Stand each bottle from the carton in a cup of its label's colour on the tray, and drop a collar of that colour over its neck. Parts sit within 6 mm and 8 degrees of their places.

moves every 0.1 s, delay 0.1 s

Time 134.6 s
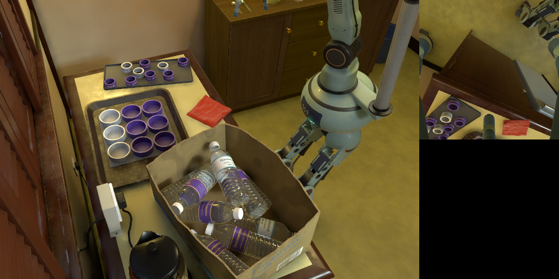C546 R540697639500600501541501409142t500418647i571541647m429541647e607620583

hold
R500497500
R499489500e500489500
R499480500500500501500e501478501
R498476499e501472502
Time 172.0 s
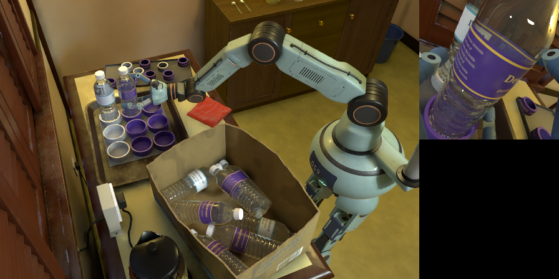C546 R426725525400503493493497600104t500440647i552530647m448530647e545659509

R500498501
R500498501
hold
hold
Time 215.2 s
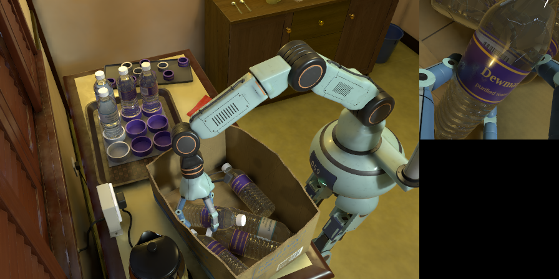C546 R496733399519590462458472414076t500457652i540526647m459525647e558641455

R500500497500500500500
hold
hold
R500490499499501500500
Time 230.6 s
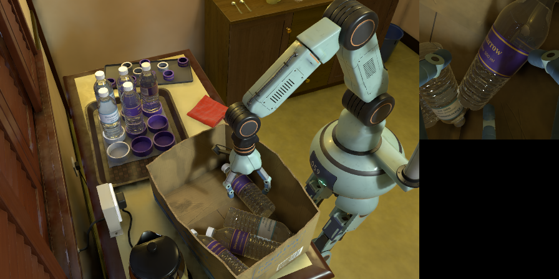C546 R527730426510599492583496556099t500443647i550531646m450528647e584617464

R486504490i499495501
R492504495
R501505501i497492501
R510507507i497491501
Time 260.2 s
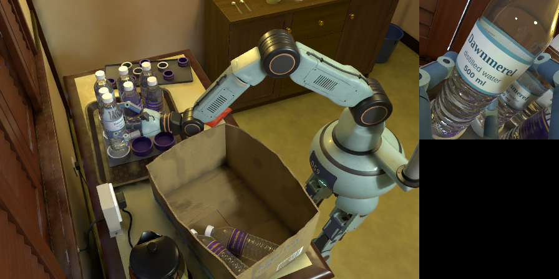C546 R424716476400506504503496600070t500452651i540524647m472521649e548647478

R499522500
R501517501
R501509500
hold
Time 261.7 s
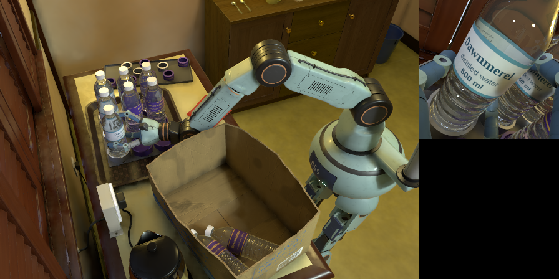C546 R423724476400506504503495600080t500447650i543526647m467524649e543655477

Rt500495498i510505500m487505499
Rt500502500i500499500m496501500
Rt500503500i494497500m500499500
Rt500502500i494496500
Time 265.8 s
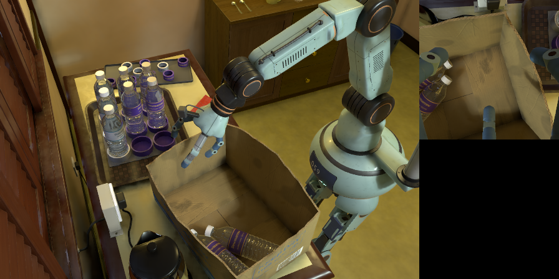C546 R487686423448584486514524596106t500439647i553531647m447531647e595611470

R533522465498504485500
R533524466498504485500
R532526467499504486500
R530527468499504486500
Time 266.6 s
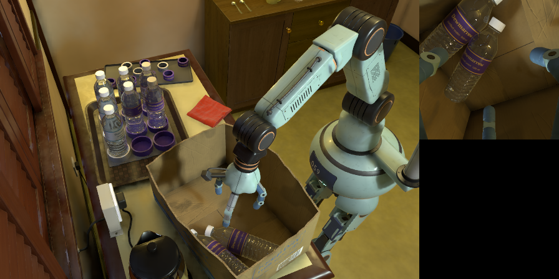C546 R516710395486598489536516592106t500439647i553531647m447531647e588618455

R509519491500503493500
hold
hold
hold
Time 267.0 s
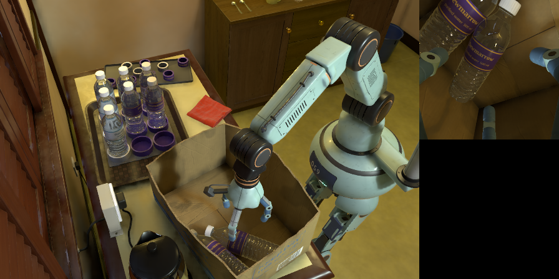C546 R521718390496599489541511590106t500439647i553531647m447531647e584622450

R509509496
R518519492500499501500
R519527491
R515531493
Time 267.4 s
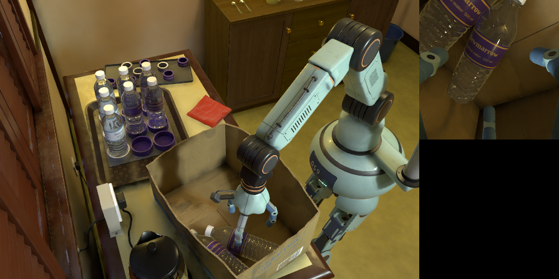C546 R526724388495599489540512591106t500439647i553531647m447531647e585622449

R509532496
R503530499
R500527500
R499521500
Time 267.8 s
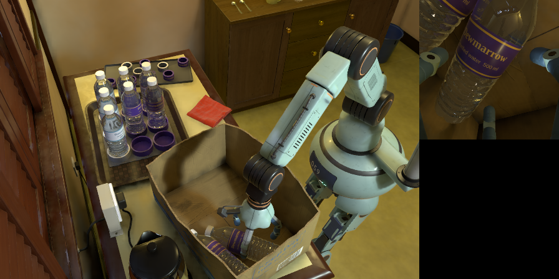C546 R529736387495599489540512591106t500439647i553531647m447531647e583625445

R500512501
hold
hold
hold
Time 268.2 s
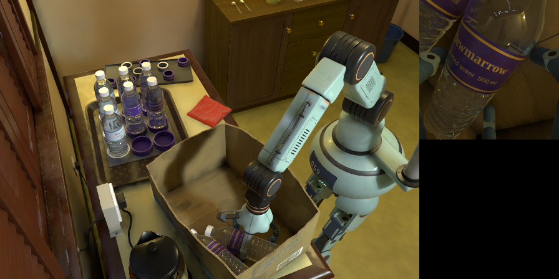C546 R529742387495599489540512591106t500439647i553531647m447531647e581627444

Rt500510500i491495500m509494500
Rt500527501i486492500m514492500
Rt500517504
Rt500518503
Rt500519501i494494499m507494499
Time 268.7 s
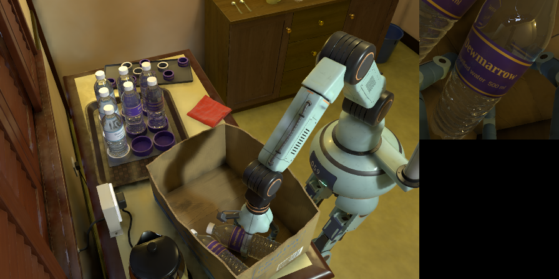C546 R529742386495599489540512591084t500452648i544526647m456526647e581627444

Rt500524499i492492499m509492499
Ri490489498m510488498
Ri489485497m511484497
Rt500520497i488482496m512480497
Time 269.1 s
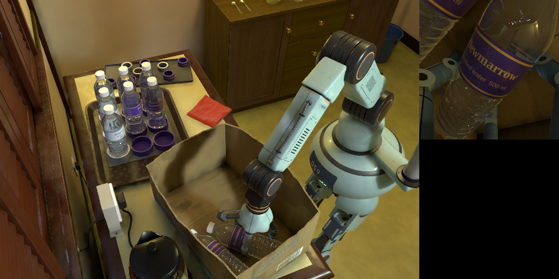C546 R529741386495599489540512591077t500457652i541527647m459527647e581627444

Ri487479496m512478497
hold
hold
R499489500500499501500
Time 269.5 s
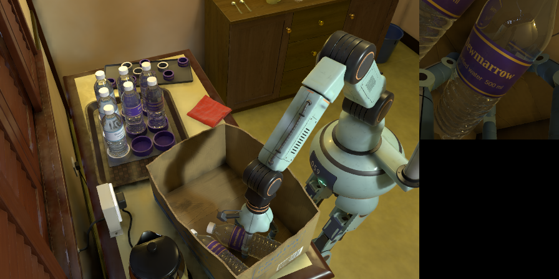C546 R529742387495599489540512591074t500455652i539523646m461523647e581627444

R498477501
R496466504500499503500
R493459509500498505500
R487456515500497508500i501500501m500500499
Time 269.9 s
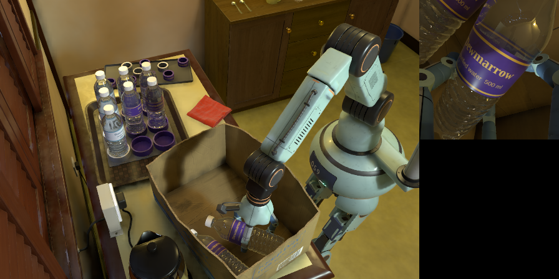C546 R528731388492599489538513592074t500454652i538523646m461522647e584623447

R482459520500497510500
R476461524500497511500i501498501
R473464527501497511500i500490500m502492499
R472467528501497511500i499482498m503484498
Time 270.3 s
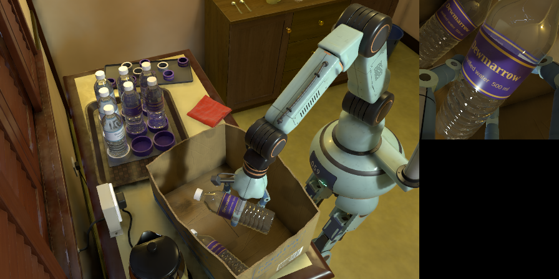C546 R518714397479597488531518593077t500461652i540530647m460530646e591616456

R474471526500498511500i497480497m505479497
R485482516500499507500
hold
hold
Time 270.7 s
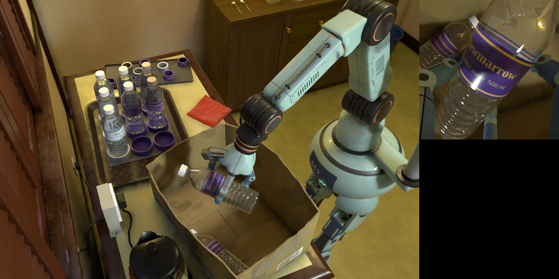C546 R509704406467594487526522594075t500457652i540526646m460525646e594612463

hold
R492490512500499504500
R483480524500498508500
R477474532500498511500
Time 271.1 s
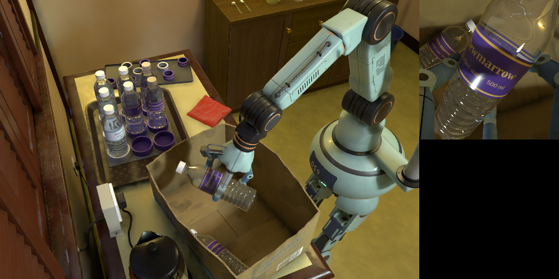C546 R506702409464592488524522594075t500457652i539525646m460525646e595612464

R475472534500498512500
R475472535501498512500
R475472535501498513500
R474472536501498514500
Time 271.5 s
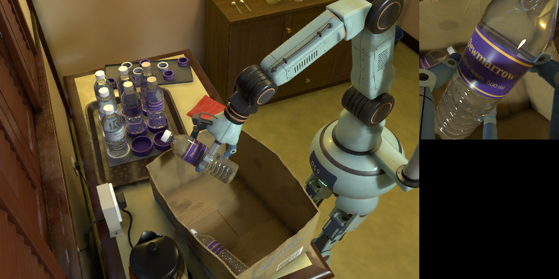C546 R495690423449585486517525595075t500457652i539525646m460525646e600609471

R474472537502498514500
R474474538502498515500
R473477538502498515500
R473482539503499516500
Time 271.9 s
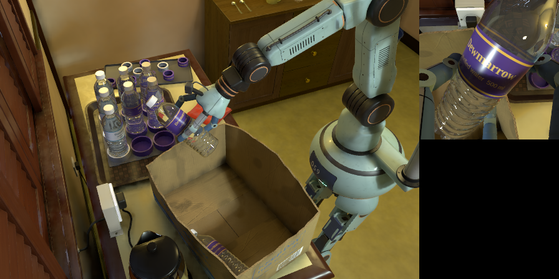C546 R482679440432572486508526596075t500457652i539525646m460525646e604607476

R472488540504499516500
R476497534503499514500
R480504528503499512500
R483508524503499511500
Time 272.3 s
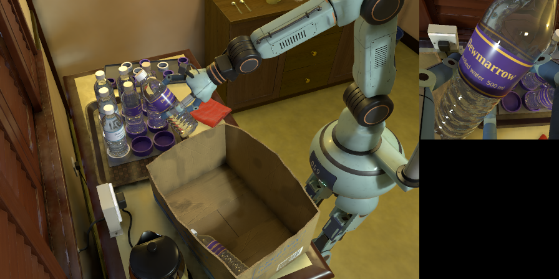C546 R471675455418556487501523597075t500457652i539525646m460525646e603607478

R481514526503499512500
R478523531504499515500
R477530534506500516500
R478534533506500516500
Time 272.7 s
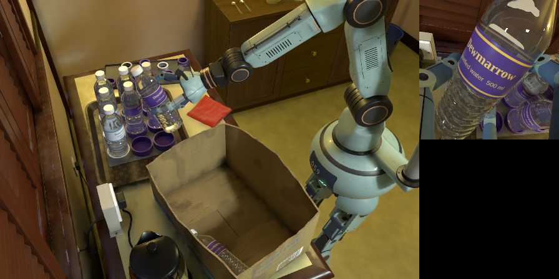C546 R461683467409540488495517598075t500457652i539525646m460524646e594610480

R480534528506501516500
R482537525506502517500
R483535520506502516500
R485533514505502515500
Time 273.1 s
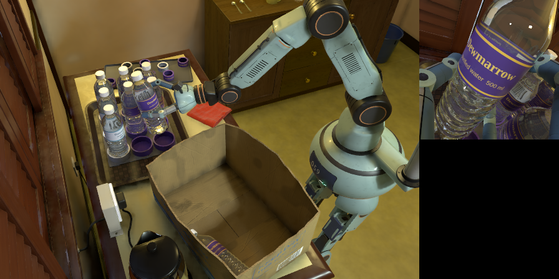C546 R453696478402520492493508599075t500457652i539525646m460524646e575619482

R488526507504503513500
R491521502504504510500
R495513500503503506500
R498505500501501503500
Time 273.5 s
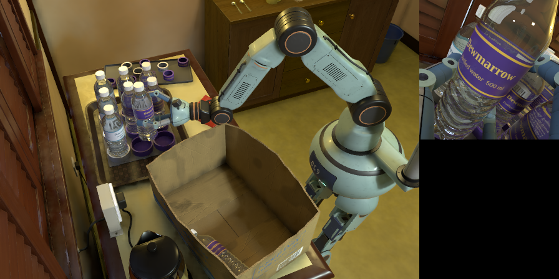C546 R448708482400502497497500600075t500456652i539525646m460524646e558633483

hold
hold
hold
hold
R491508498
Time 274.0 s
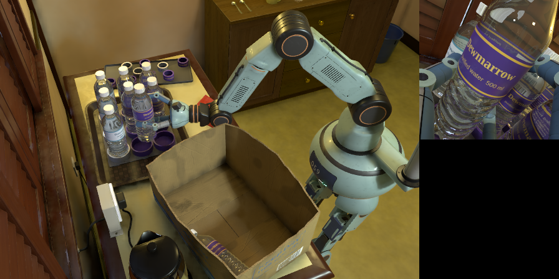C546 R447710482400499498498499600075t500456652i539525646m460524646e556636482

R483517497
R485523498
R493523499
R498522500
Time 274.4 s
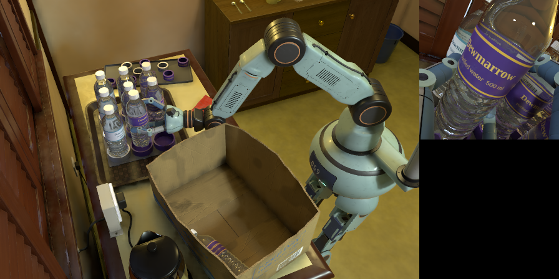C546 R442715481400499498498499600075t500456652i539525646m460524645e551642482

R500517500
R501510500
hold
hold
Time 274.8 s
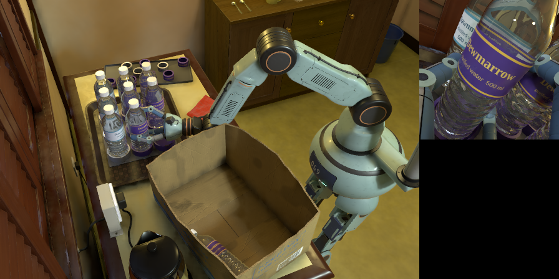C546 R441724481400499498498499600075t500456652i539525646m460524645e547648482

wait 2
R500500500501500500500t500516498i500498501m501499501
Rt500505499i500499500
R500499501t500499500i501500500m499500500
Rt500495499i503499499m498499499
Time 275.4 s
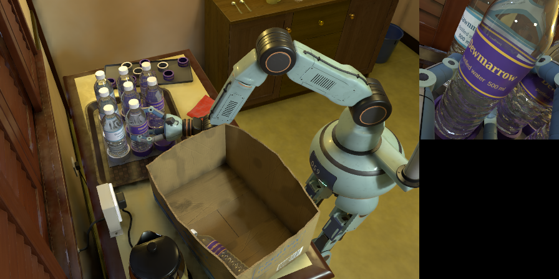C546 R441724481400499498498498600076t500457652i539527646m459526646e547648482

Rt500494499i505500500m496500499
Rt500482494i517505500m485506500
Rt500478493i528511499m477512500
Rt500487496i519508500m483509501
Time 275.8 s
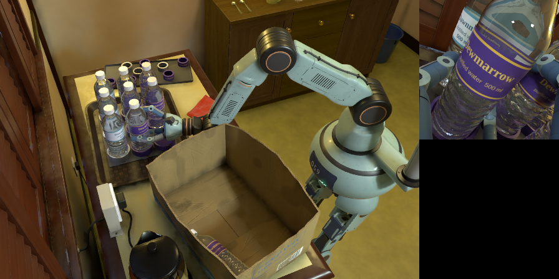C546 R441724482400499498498498600083t500451651i541528646m456526646e547648482

Rt500499499i506503500m495503500
Rt500505501i495497500m505497500
Ri491495500m508495500
Rt500502500i491495500m508495500
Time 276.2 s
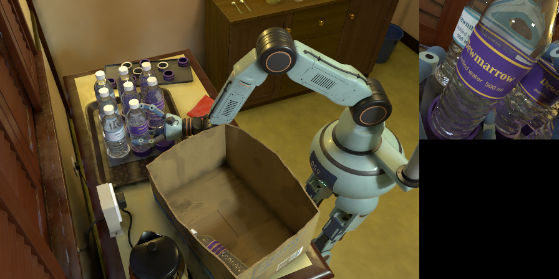C546 R441724482400499498498498600121t500436646i562536646m439535647e547648482

hold
Rt500501500
Ri499499500
hold
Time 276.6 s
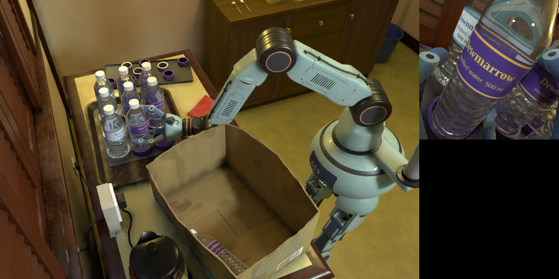C546 R441724482400499498498498600104t500440647i552530646m448530646e547648482

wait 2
R500499501
R500498502
hold
R500498501
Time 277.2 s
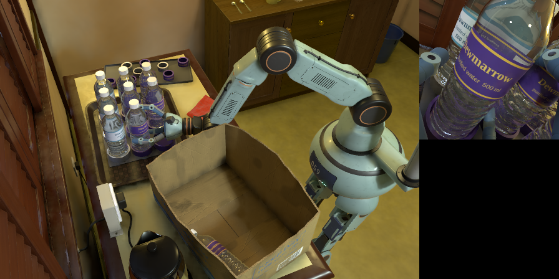C546 R441724482400499498498498600104t500440647i552530646m448530646e547648482

R500498501
R500498501
R500498501
hold
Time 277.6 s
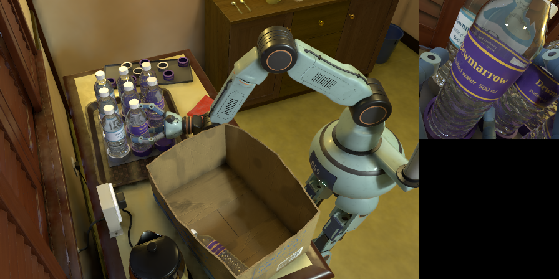C546 R441723482400499498498498600104t500440647i552530646m448530646e547647483

hold
hold
R514489500498499497500t500499500i501501500m499501500
R527477500496497494500
R530468496494497490500
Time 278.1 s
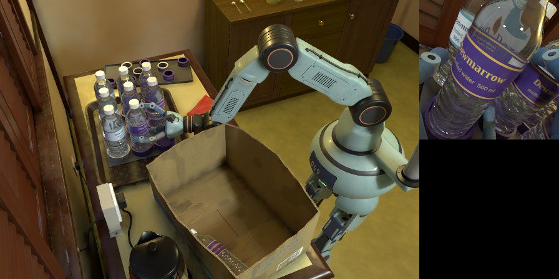C546 R442722483400500497497498600104t500440647i552530646m448530646e550644483

R526466491493497486500
R522463485492497483500
R519464479492498482500
R517465474492500483500
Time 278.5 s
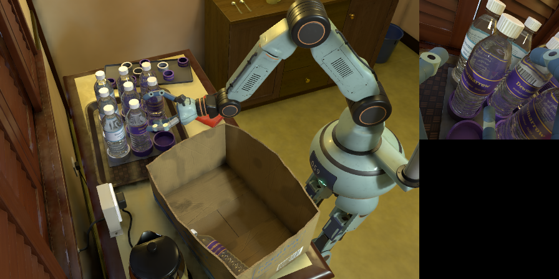C546 R454709480402516492493508599106t500439647i553531646m447531647e568624483

R516467471492500483500
R516469468492500483500
R516471468493502484500
R513478473495502487500
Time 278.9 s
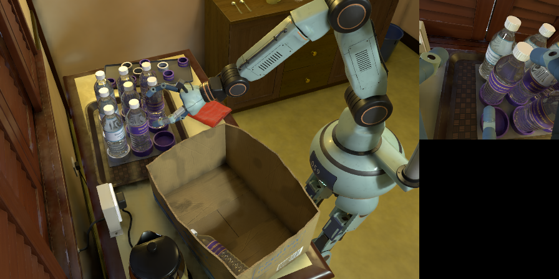C546 R462693466410542488497523597106t500439647i553531646m447531647e588612479

R509488481497501491500
R507492484497500493500
R507491484497501493500
R508491484498501493500
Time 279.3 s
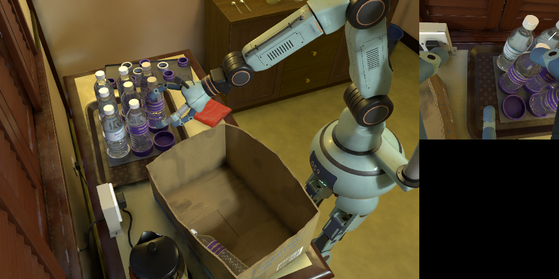C546 R467687458417554487503528596106t500439647i553531646m447531647e595609478

R513490475497502491500
R519489463495504487500
R523494456494504484500
R525502453494504483500
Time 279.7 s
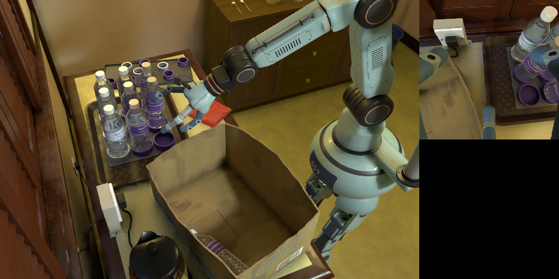C546 R473682446426565486511533594106t500439647i553531646m447531647e599608476

R524508454495504483500
R523512455495504484500
R523516455495505484500
R523519456496505485500
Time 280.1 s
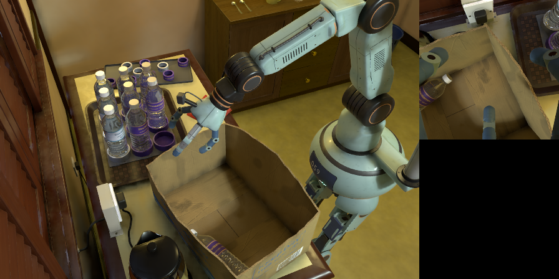C546 R485685426443581485526535590106t500439647i553531646m447531647e597610471

R522520457497505486500
R522521458497505486500
R522523458496505485500
R522524459496505486500
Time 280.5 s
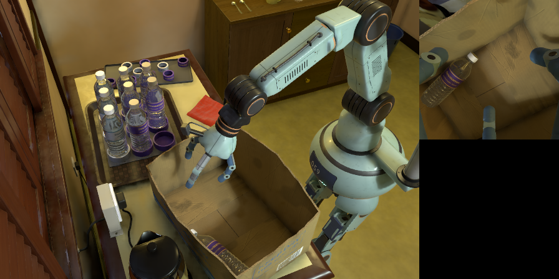C546 R495694407460591485541532585106t500439647i553531646m447531647e591614463

R520525461497505486500
R520527462498506486500
R518530463498506486500
R516533464497506486500
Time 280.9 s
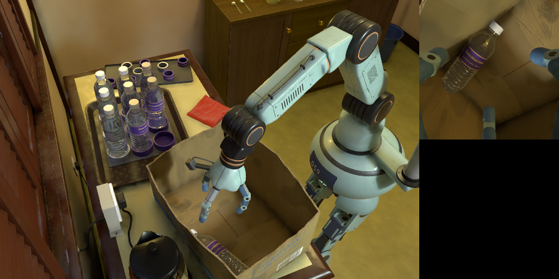C546 R505706390479597484555525580106t500439647i553531646m447531647e584621453

R512534470497506487500
R509533476498506488500
R505522486499504492500
R502509495
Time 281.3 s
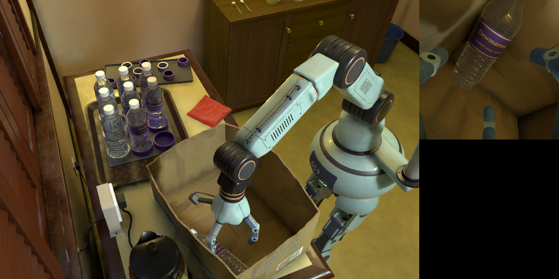C546 R512720376497598483566515574106t500439647i553531646m447531647e576631443

R501501500499500499500
hold
hold
R499509501
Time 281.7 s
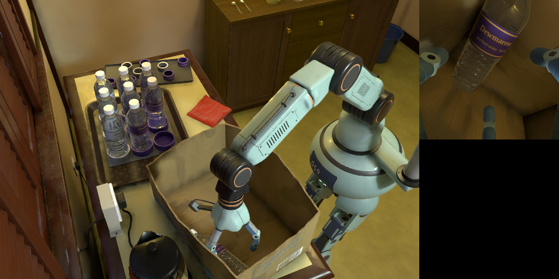C546 R513723375500598482567513573106t500439647i553531646m447531647e574633442

R499522502500501500500
R499530502
R499532501
R500529500
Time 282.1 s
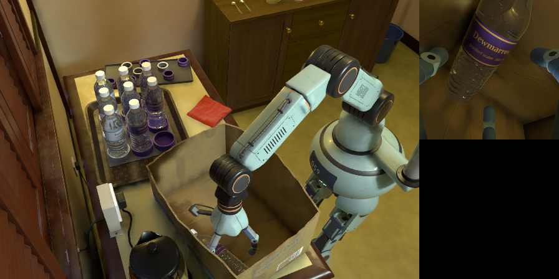C546 R512731376500598482568513572106t500439647i553531646m447531647e573635441

R500524500
R500515500
R500507500
Rt500498500
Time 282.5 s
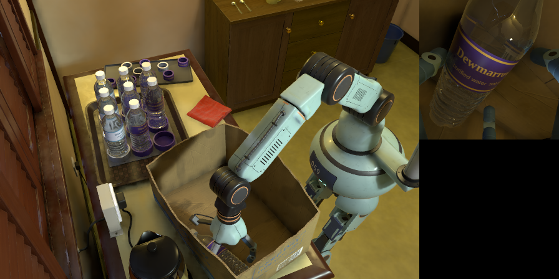C546 R512741376500598482568513572105t500440647i553531646m447531647e570638439

hold
Rt500501500i498498500m503498500
Rt500508500i486492500m514492500
Rt500525500
Rt500523500
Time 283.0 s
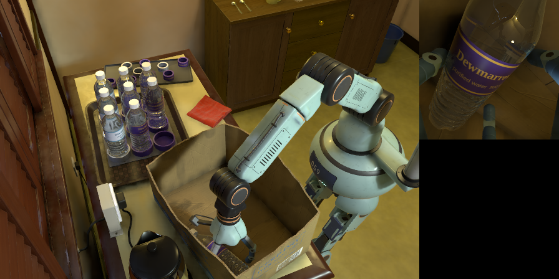C546 R512741376500598482568513572093t500443647i546527647m454527647e570639439

hold
Ri496496500m504495500
Ri495493500m507491500
Ri493490500m509488499
Ri492487499m510485498
Ri492486499m512484497
